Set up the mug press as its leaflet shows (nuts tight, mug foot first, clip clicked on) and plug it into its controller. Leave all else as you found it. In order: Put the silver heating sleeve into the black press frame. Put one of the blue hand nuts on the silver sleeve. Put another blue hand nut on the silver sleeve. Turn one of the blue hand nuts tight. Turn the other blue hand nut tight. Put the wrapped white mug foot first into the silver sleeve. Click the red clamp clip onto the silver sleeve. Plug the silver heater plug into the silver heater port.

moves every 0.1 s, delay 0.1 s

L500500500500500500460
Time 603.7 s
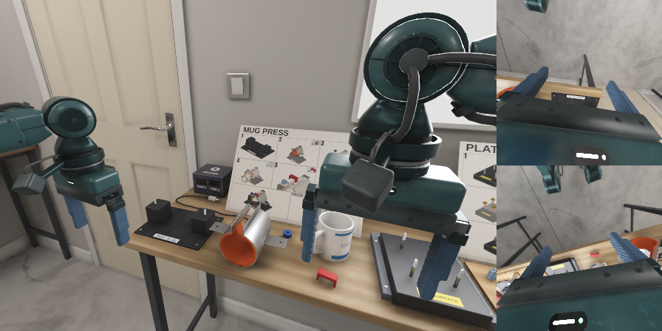C522 R532554302500600500410500543110e594509261 L430572343500600499409500542110e381526287 E525521

L501498500502502496460
L504494500506505490460
L508493501509509485462
L510494502511511483500
L514496503511514482500
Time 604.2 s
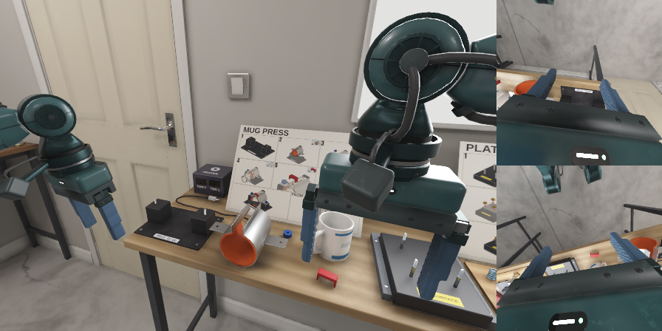C522 R532554302500600500410500543110e594509261 L433569343519598510416511553073e377529279 E525521

L518499505512516481500
L526501508513521482500
L535502511513526484500
L543499513509526488500
L544493515502521495500
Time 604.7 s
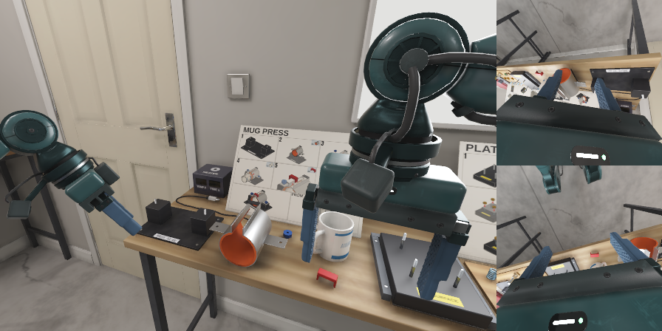C522 R532554302500600500410500543110e594509261 L446569347550585515444519581062e375533276 E525521

L545489515496515500500
L545487516491506505500e546551579
L544486516488498509500e559532573
L549486517487491514500e567507566
L554492517487485518500e569486555
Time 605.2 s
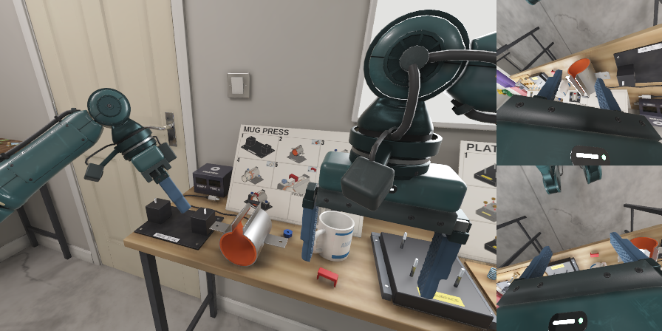C522 R532553302500600500410500543110e594509261 L472563356544590495452528583062e401555318 E525521

L554499519490479521500e562470541
Re501499499 L550506520493474523500e559464529
L542513522497472522500e551465518
L532518522501474519500e543468510
L522516519503479514500e532480505
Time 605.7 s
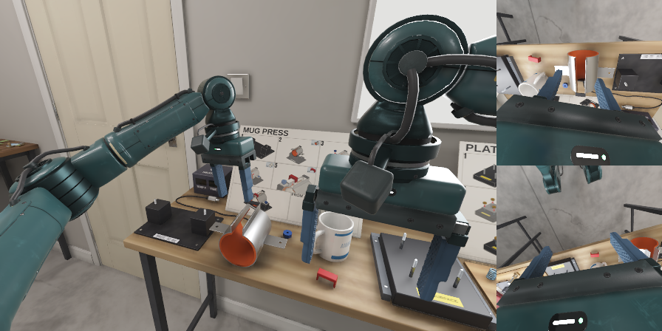C522 R532554302500600500410500543110e594509261 L495565365512599495417512555062e427541331 E525521

L514512514503485509500e523492503
L507508507502491504500e512498502
L502504503
L500501501
hold
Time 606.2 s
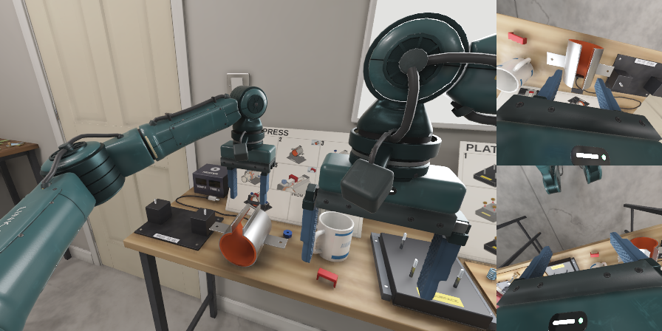C522 R532554302500600500410500543110e594509261 L500569370500600500408500538062e438536332 E525521

hold
hold
L498509505
L497519510499499501500
L498527509
L500529504
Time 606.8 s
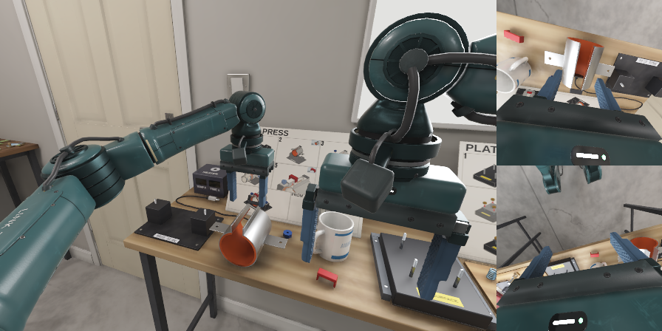C522 R532554302500600500410500543110e594509261 L499575372500600499407500538062e438539333 E525521

L500525501
L499519500
L500511500
hold
hold
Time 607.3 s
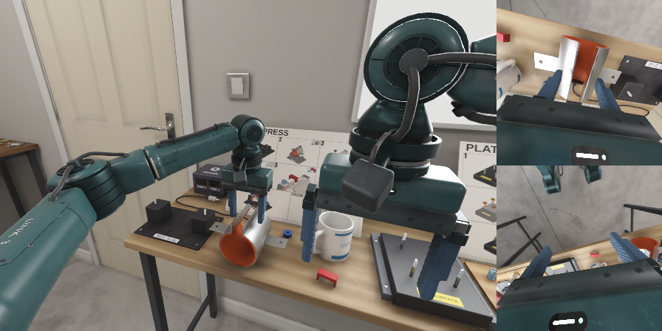C522 R532554302500600500410500543110e594509261 L499585373499600499407500538062e437543333 E525521

L500499500500500500460
L500499500500500500460
L500500500500500500460
L500500500500500500460
L500500500500500500460
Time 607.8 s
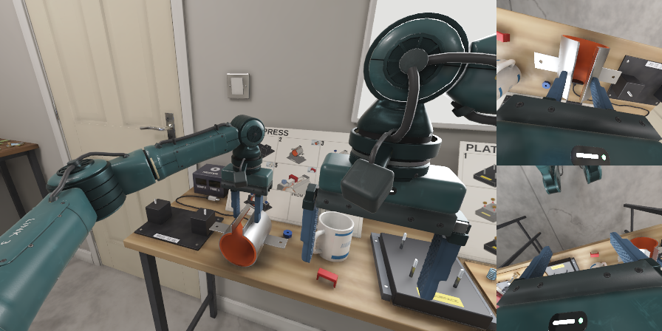C522 R532554302500600500410500543110e594509261 L499585373499600499407500538035e437543333 E525521

L500500500500500500465
hold
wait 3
L499488500
L498474501
L495458503e503479498
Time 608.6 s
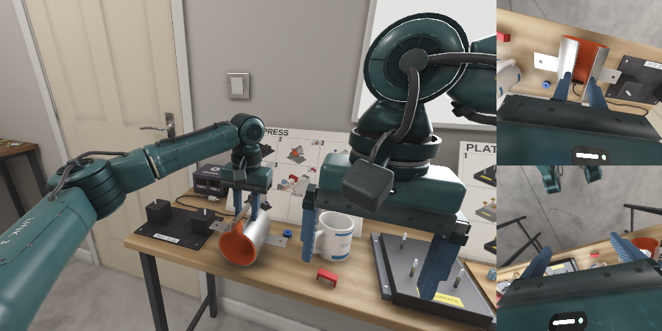C522 R532554301500600500410500543110e594509260 L499582373499600499407500538031e437542333 E525521

L491449504e502474496
L485445508e501464493
L478447512e500461491
L468454518e497467490
L460465523e495477490
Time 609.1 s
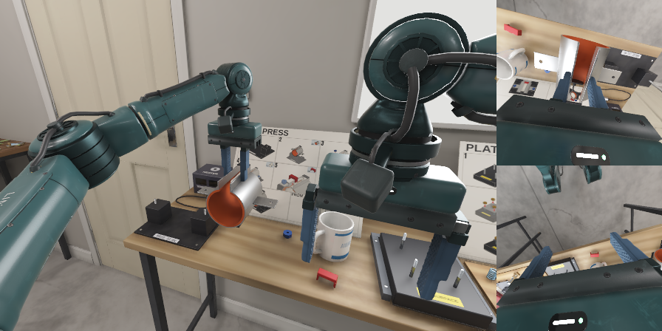C522 R532554302500600500410500543110e594509261 L489555379499600499407500538031e438524330 E525521

L453480528e495488494
L450492529e495495496
L448503530500499500500e496501498
L450511529
L457526525
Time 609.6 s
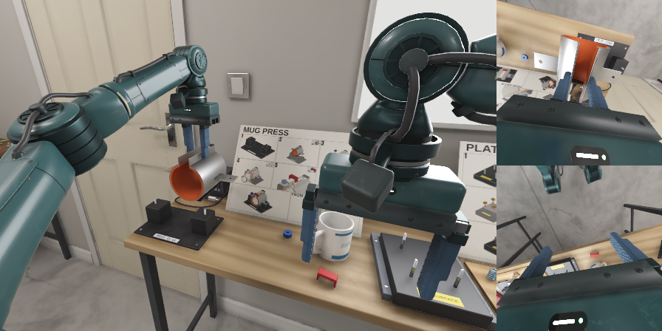C522 R532554302500600500410500543110e594509260 L463551394500600499407501537031e437522329 E525521

L463538521
L473544516
L482541511
L490531506
L494519503
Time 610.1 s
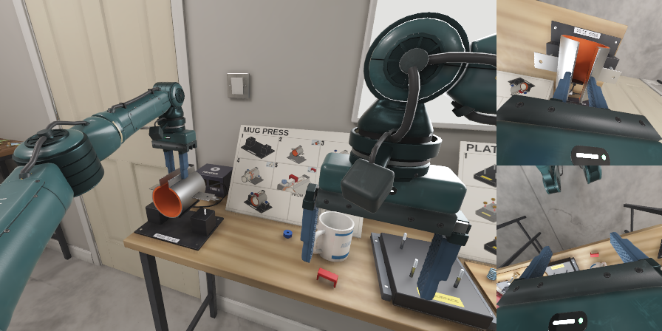C522 R532554301500600500410500543110e594509260 L450572401499600499407500537031e432532330 E525521

L498508501
hold
hold
hold
hold
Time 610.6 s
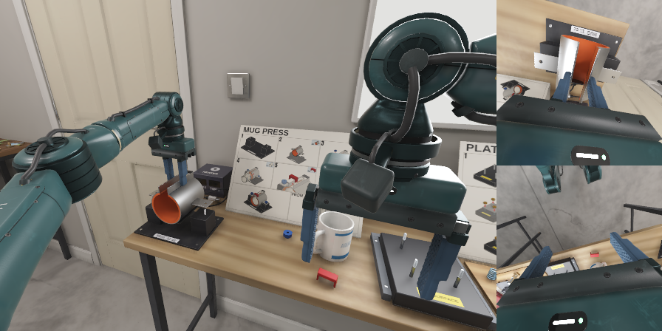C522 R532554302500600500410500543110e594509260 L449574402499600499407500537031e431533331 E525521

hold
hold
hold
hold
hold
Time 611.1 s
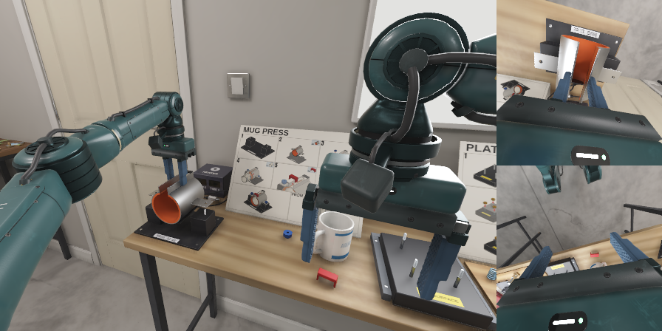C522 R532554302500600500410500543110e594509260 L449574402499600499407500537031e431533331 E525521

hold
hold
hold
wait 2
L498503497501499500500
L497508495501498500500
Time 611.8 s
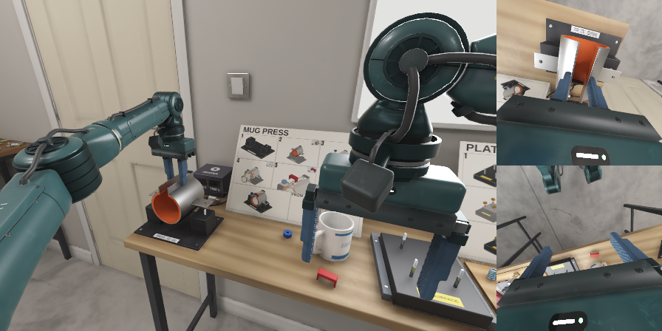C522 R532554302500600500410500543110e594509260 L449574402499600499407500537031e431533331 E525521

L497512496500498500500e488504497
L499513498e494503499
L500512499e496504499
L500511500e497506499
L500506500e499504500
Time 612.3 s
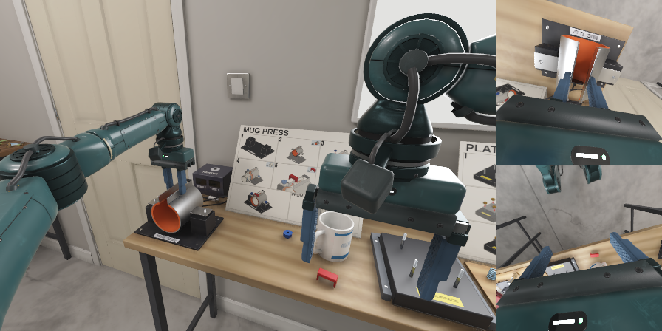C522 R532554302500600500410500543110e594509260 L448582400499600500406499535031e425536330 E525521

Le500500500
hold
hold
L500502499500500500518
hold
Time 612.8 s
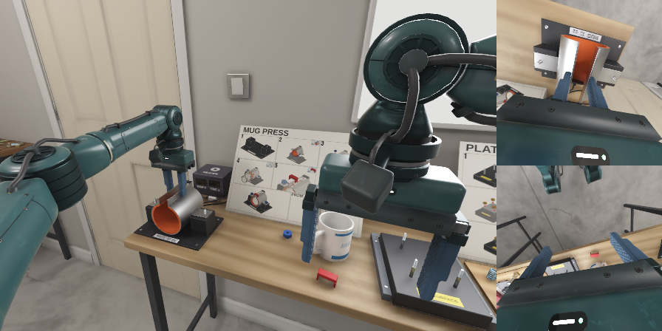C522 R532554302500600500410500543110e594509261 L448582400499600500406499535032e425536330 E525521

L500502500
hold
hold
hold
R511501496500500500460 L500489499
R524502491500500500460 L501478497500500500492
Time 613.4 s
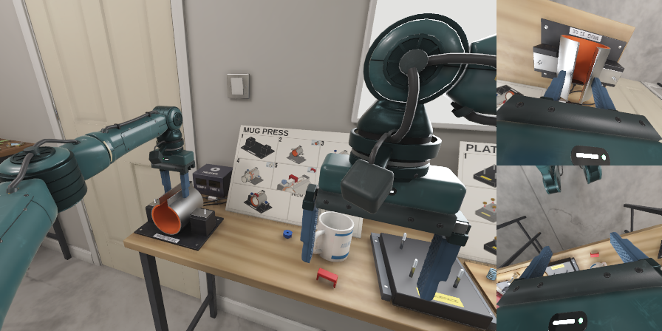C522 R532554302500600500410500543110e594509261 L448583400499600500406499535049e425537330 E525521

R539503485500500500460 L506468489
R548504481500500500460 L510465480
R554505479500500500460 L515468469
R555505479500500500462e536514459 L521474461e478490488
R555506479e532514457 L524485456e478494488
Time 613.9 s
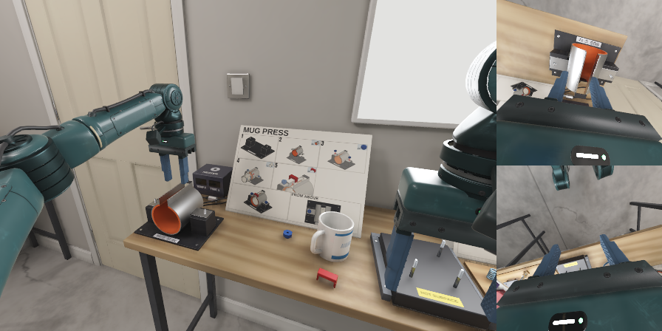C522 R555556292500600501410499543066e614516243 L454566390500600500406499535041e418530326 E525521

R554505478 L525494453e479499489
R555505478 L526500451e482503491
R554505479 L527501451e487502493
R549505481 L527501451499500500500e492499495
R542504484 L526501452
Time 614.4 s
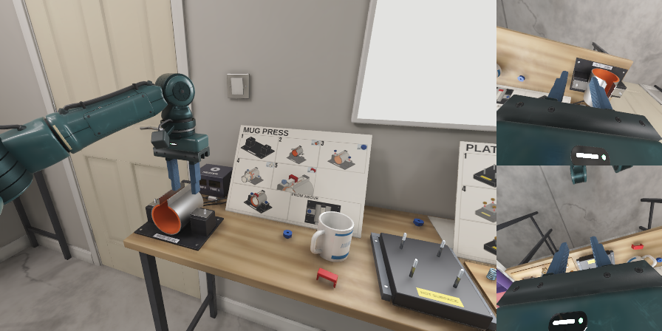C522 R581559282499600500410499543042e625524224 L466564368500600501406499535041e410530322 E525521

R531503489 L526501452
R520502493 L526501453
R510500497 L524501457499500500500
L521501464
R500500500 L515501474
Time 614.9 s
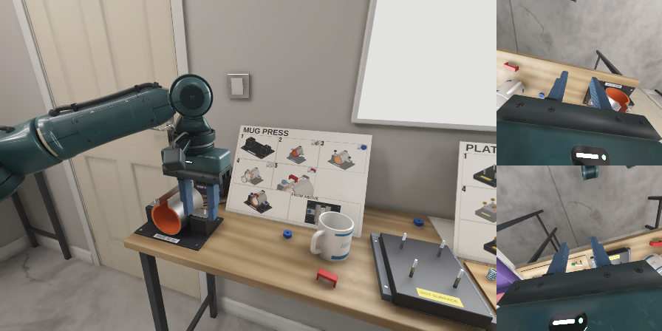C522 R595560276500600500410500543042e628529213 L478564344499600500406499535041e410529321 E525521

L509501484
L505500492
hold
hold
hold
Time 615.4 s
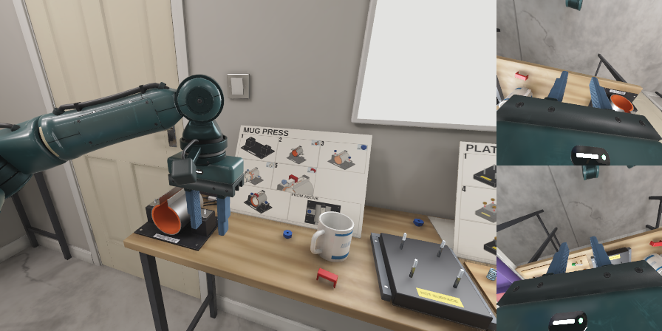C522 R595560276500600500410500543042e628529213 L483564336499600500406499535041e412528322 E525521

hold
B501501500
B503504501
B507510502
B511515503
B515520504
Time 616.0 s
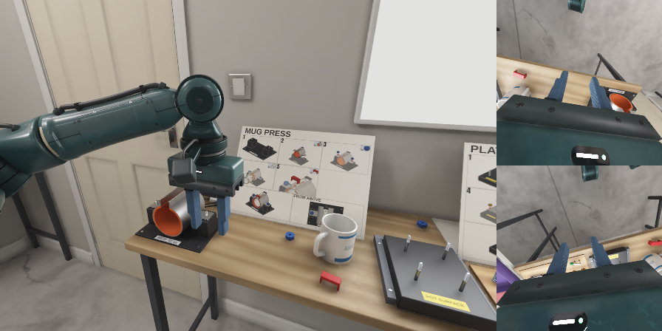C522 R595560276500600500410500543042e628529212 L483564336499600500406499535041e413528321 E525521

B518524505
B521528506
B523532506
B525535507
B527536507
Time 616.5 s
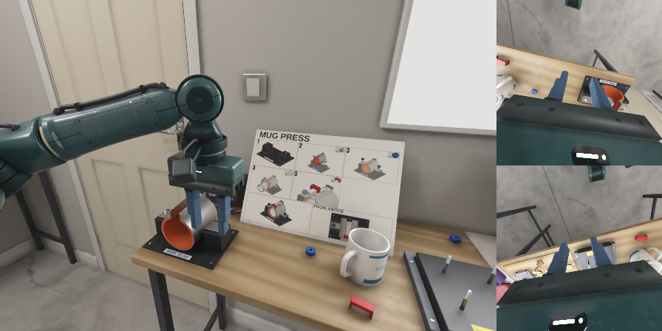C522 R595560276500600500410500543042e628529213 L483564336499600500406500535041e412528322 E525521

B527537507
B528538507
B528539508
B527537508
B526536507
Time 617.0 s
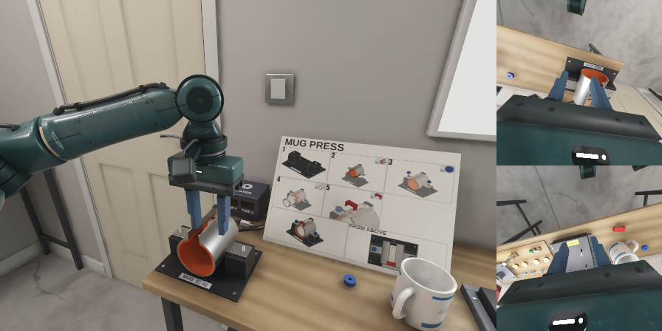C522 R595560276500600500410500543042e629529210 L483564336499600500406500535041e414528320 E525521

B525533507
B523531506
B520527506
B516523504
B513518504
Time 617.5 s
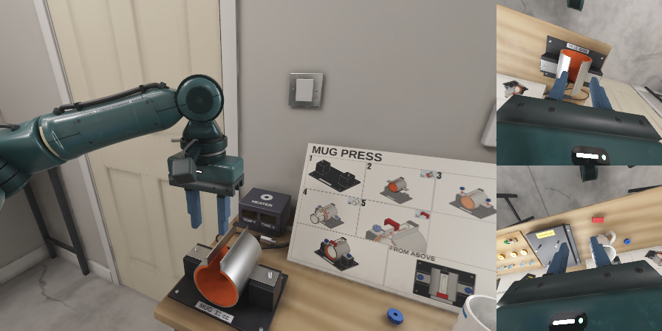C522 R595560276500600500410500543042e629529211 L483564336499600499406500535041e413528321 E525521

B510514503
B507509502
hold
hold
hold
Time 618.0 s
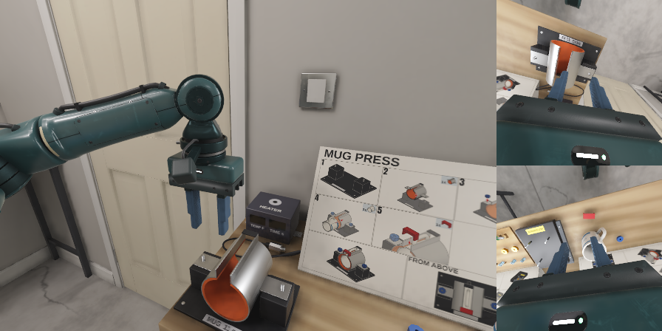C522 R595560276500600500410500543042e628529213 L483564336499600499406500535041e412528322 E525521

E491504
E468516
E436531
E410544
E401549
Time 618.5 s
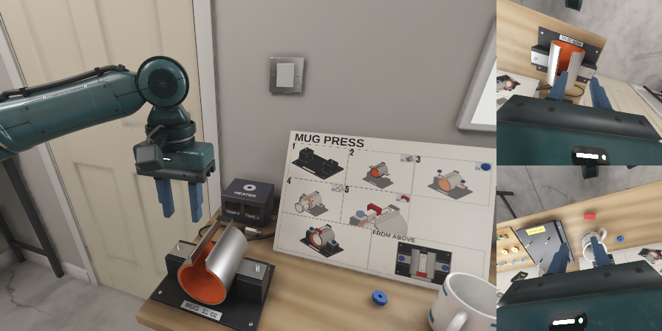C526 R587559290500600500404500528042e628528233 L467562332499600500402500520041e399526308 E516526

E413543
E442529
hold
hold
hold
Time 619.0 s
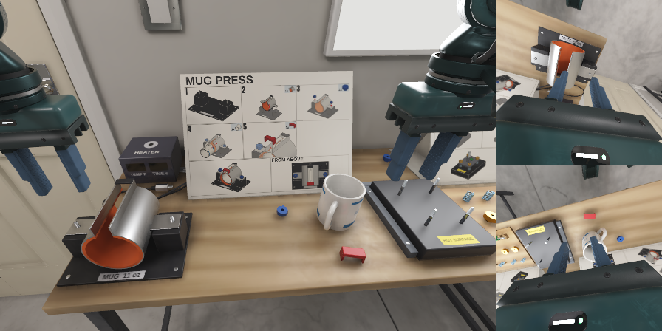C536 R559555318500600500400500493042e618524280 L432558315500600499401500484041e377523269 E495536

hold
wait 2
R505500509501509499500 L512500504
R510500520503520498500 L525500509
R516501532505532498500 L540500515
R520500539507540498500 L550500518
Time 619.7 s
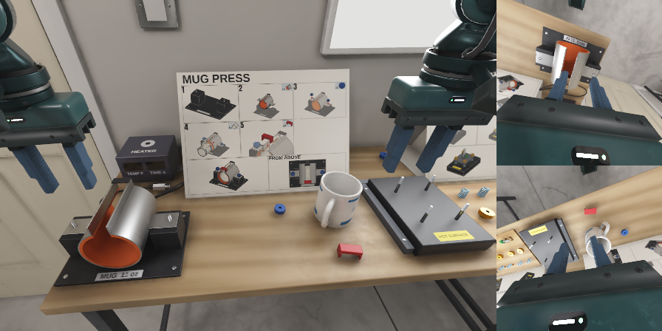C536 R560554323501600502400501506042e618524281 L436558317500600499401500484041e380521272 E495536

R522500544509544499500 L556500519e540487537
R523500545510545499500 L558500520e544487535
R523500545511545500500 L558500520e547490532
R522499545512544502500 L557500520500501499500e549493529
R523499545513544503500 L557500521e551495525
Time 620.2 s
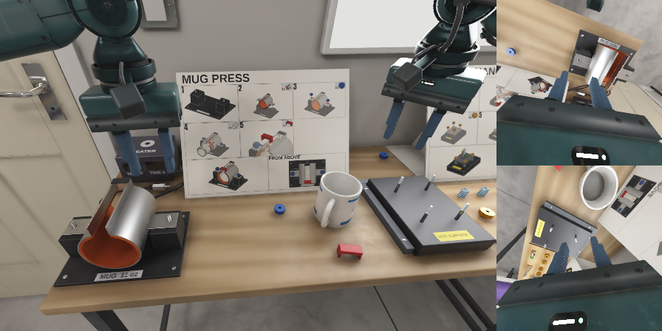C536 R573554347510598514439495579042e614522286 L468558328499600499401499484041e406515293 E495536

R523499545513544504500 L557500521e554496522
R522500545514544505500 L557504520
R522500545515544506500 L556510520
R522501544515543507500e487498511 L551522519501501500500
R522502543516543508500 L545533517
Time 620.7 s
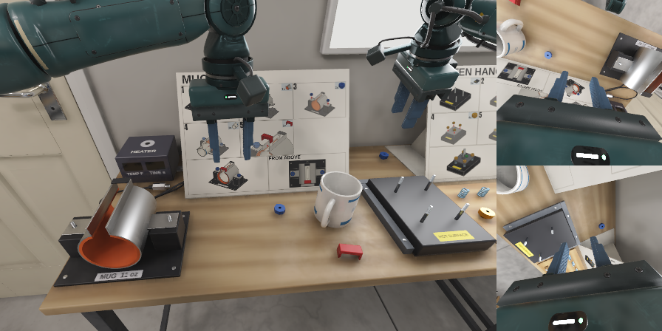C536 R584554368518595525507473596042e609522291 L495560337500600499401499484041e430515301 E495536

R520506540517542509500 L535544514
R518513537518542510500 L527551511e525525506
R515520533519541512500 L521551509e520524504
R513526528519540513500 L516545507
R512533523520540513500 L512533505
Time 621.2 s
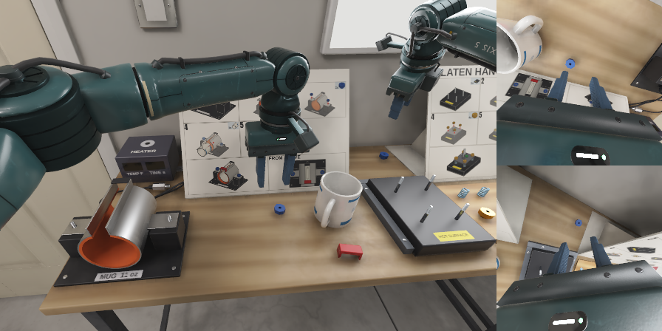C536 R595561389526589538578458545042e602526298 L514584343499600499401499485041e451529305 E495536

R510538521520540514500 L508521504
R509541518521538515500 L503510502
R508543516522537516500
R507540514520533516500
R506535512518529515500
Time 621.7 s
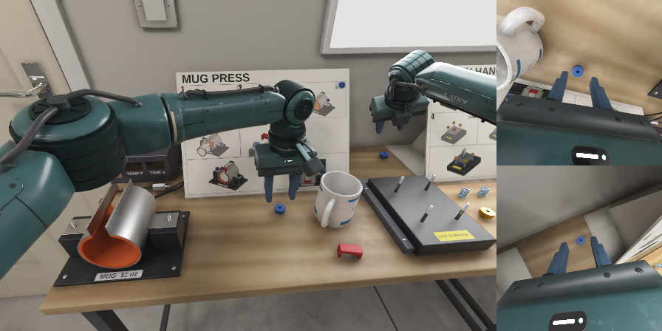C536 R600579398534581547594475476042e602535300 L517592344499600500401499485041e453532305 E495536

R504525509514522511500
R503517506509514507500
R501508503504506504500
R500503501501502501500
hold
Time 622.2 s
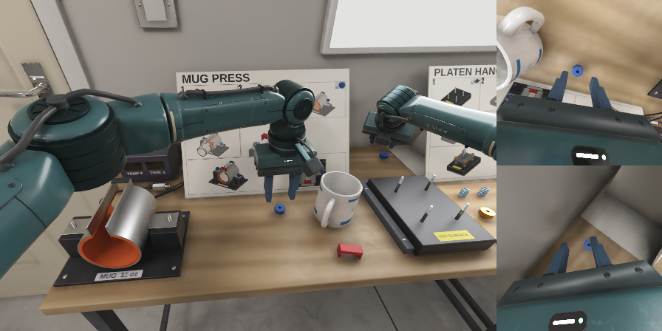C536 R602591402537577553582500443042e601542301 L517592345500600500401500485041e453532305 E495536

hold
hold
hold
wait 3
R508501495 L501507501500500499500
R515504492501500501500 L502514501
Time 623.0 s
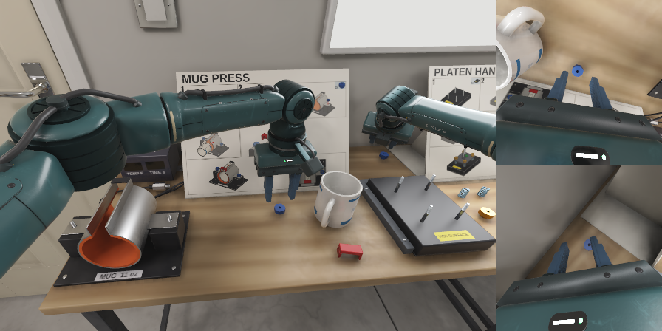C536 R602591402537577552582500443042e601542301 L517592345500600500401500485041e453532305 E495536

R513514493 L502520501
R505522497 L502521500500501500500
R500523500 L501517500
R500516500 L500512500
R500508500
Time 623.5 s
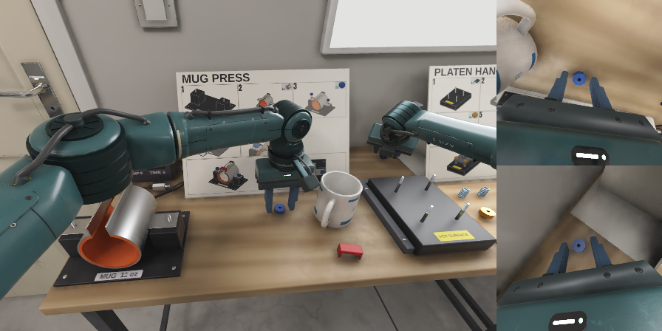C536 R607600400536577553582501443042e604545299 L518602345500600500401500486041e454537306 E495536

R500503500 L500502500
hold
R500500500500500500460 L500500500500500500460
R500500500500500500460 L500500500500500500460
R500500500500500500460 L500500500500500500461
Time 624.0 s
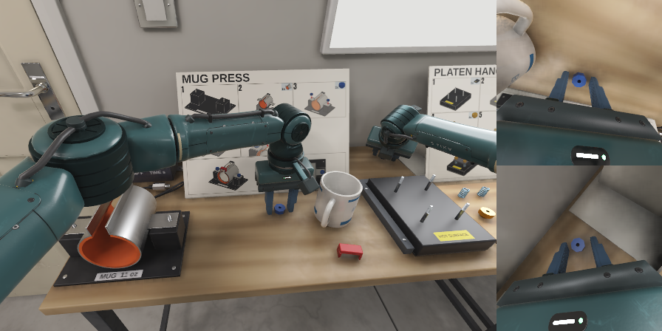C536 R607601400536576553582501443037e604546299 L518603345500600500401500486034e454538306 E495536

R500500500500500500467
hold
hold
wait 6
R498488500500499500500 L499489500500501500500
R496474499e503486498 L497476499500504500500e495484499
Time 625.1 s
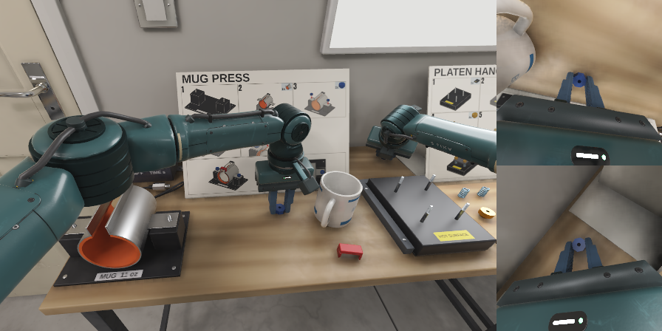C536 R607601400536577553582501443023e604546299 L518602345500600500401500486023e453538306 E495536

R490461495499497500500 L492464497500512500500e490477499
R484455491499495500500 L486457496500520500500
R478450488499494500500 L481451495500528500500
R474448486498493501500 L476449495500534500500
R472448486498492501500 L470452493500538500500
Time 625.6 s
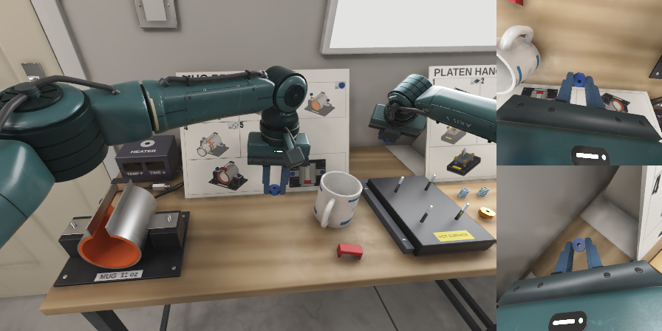C536 R600581397533577555585500448023e607537296 L512584344501600500401501514023e447528305 E495536

R470449485499492500500 L464457491500540501500e467479494
R465453482499492500500 L456466490500542501500e459484492
R460460479499492500500 L450476489500542501500e453491490
R454471477499491501500 L445488488500540500500e447500488
R449482474499491501500 L443496487500538501500e447506486
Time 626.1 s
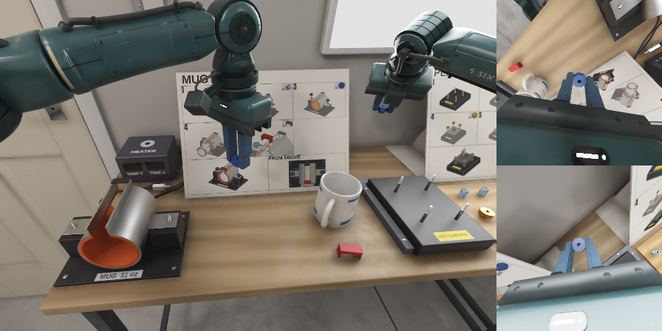C536 R583556388524578557592500461023e608528294 L492564339501600500435500576023e427519302 E495536

R447492473499492500500 L443500487500537501500e449509483
R445498472499492500500 L443501487500537501500e452510480
R445501472499492500500 L443502487499537501500e453512476
R445500471499492500500 L443501487499537501500e457511474
R445500471499493501500 L443501488500537501500e459512471
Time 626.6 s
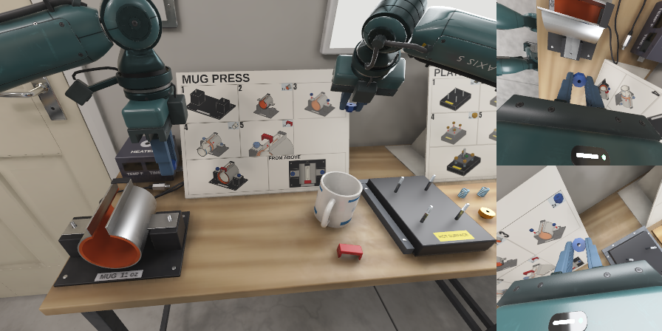C536 R555551374515579560597500475023e604524296 L462562332501600500498500600023e400524292 E495536

R445500472500493501500 L444501488500536500500e462510468
R445501472500492500500 L444501487500536501500
R446500472500492500500e473489513 L444501487500537501500
R445500471500492500500e470489513 L446507488500540501500
R445500471500492500500e467489512 L452515489500540500500
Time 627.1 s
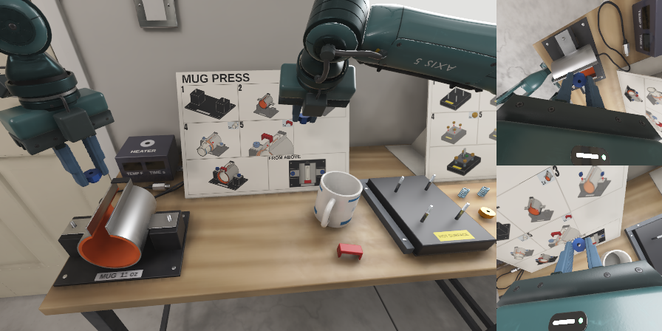C536 R523551358506579561600500490023e589518304 L429563325501600500566499575023e377531272 E495536

R445501471500492500500 L467526493500538500500
R445500471500492501500 L482532496500533501500
R445503471500492501500 L494529499500524501500
R447507473501492500500 L499520500501514500500
R448515473501492500500 L500510500500507500500
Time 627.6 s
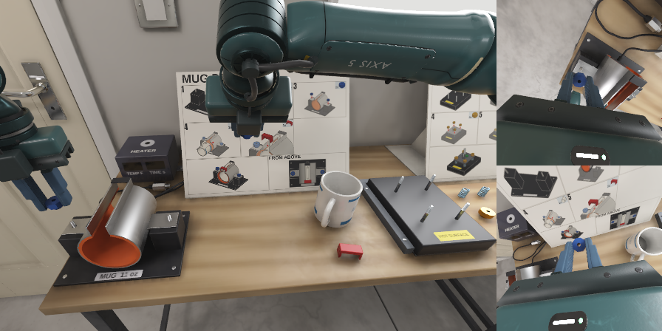C536 R497551344497579562600501503023e573515309 L417575323501600500595500531023e372537265 E495536

R450522474501492500500 L500503500500502500500
R454531476501492500500
R458536478502492501500 L500500500
R463537481501492501500
R469534484501493501500
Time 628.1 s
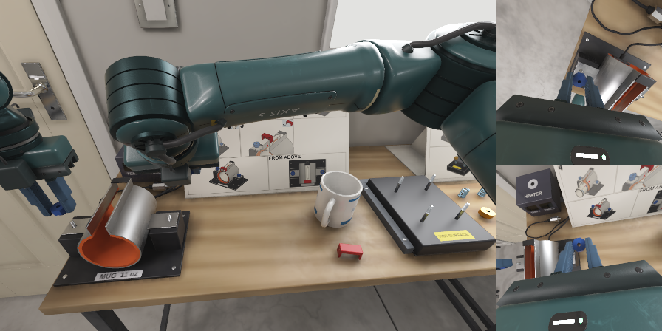C536 R471564332489577563598500517023e550518312 L417578323501600500597499525023e372538264 E495536

R478525489501495500500e478509499
R486516492
R494507496
hold
hold
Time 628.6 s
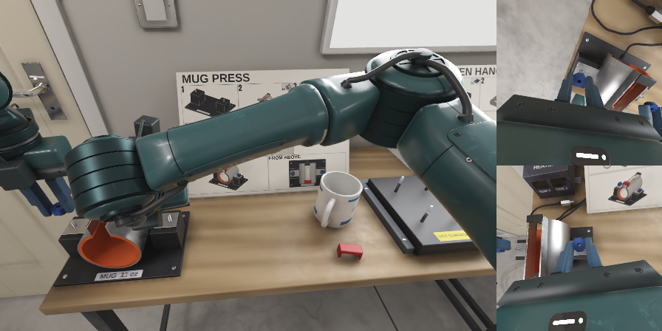C536 R461576326484576563597500525023e540523312 L417578323501600500597499525023e372538264 E495536

hold
hold
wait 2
R502507502500499500500 L502507500
R504513503 L504513500499500500500
R504516502499499500500 L504516500
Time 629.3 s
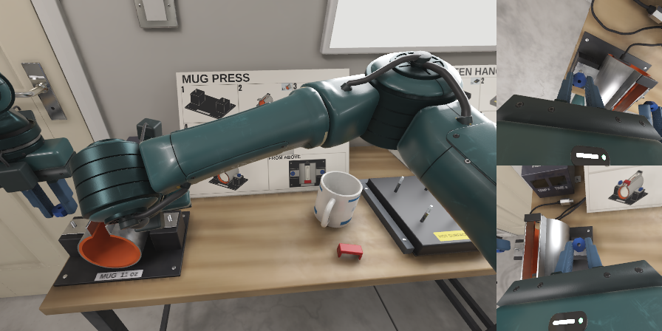C536 R461578326484577562597500525023e541524313 L417580322501600500597499525023e372538264 E495536

R503514501 L502514500
R501513500 L501512499
R500511500 L500510500
R499509501 L500507501
hold
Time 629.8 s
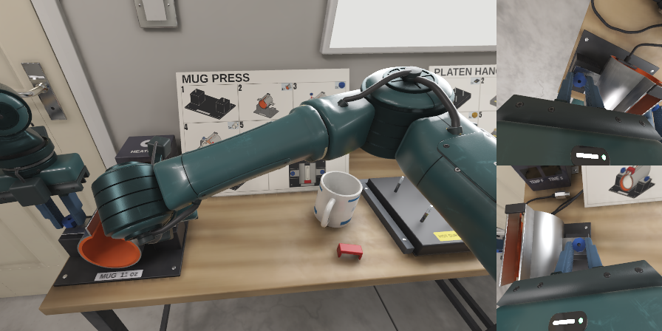C536 R462584327483577562597500526023e542528314 L418586322500600499597500525023e372541264 E495536

hold
R500503501500500500510 L500502500500500500510
hold
hold
R499499500
R500499500496500499500
